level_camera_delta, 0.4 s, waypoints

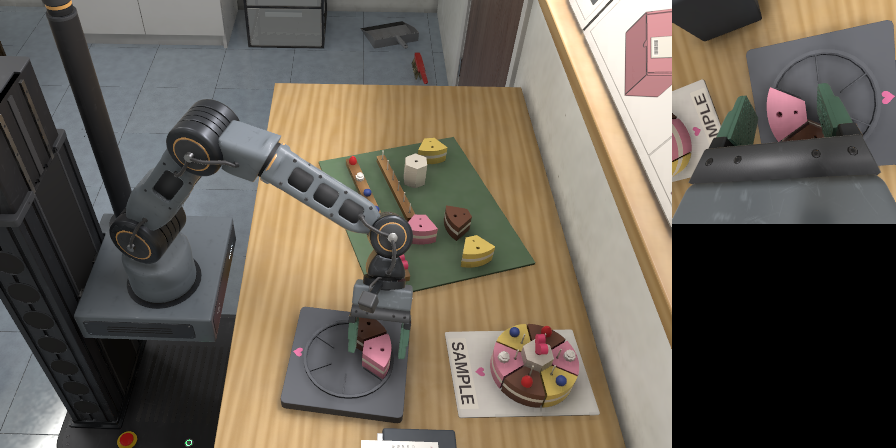R 69 925 615, -10 76 -64, -99 0 15, 71. Base. Camera 1002, 0 72 70, 100 0 0

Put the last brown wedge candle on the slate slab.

R510475518494484497500 B500500500
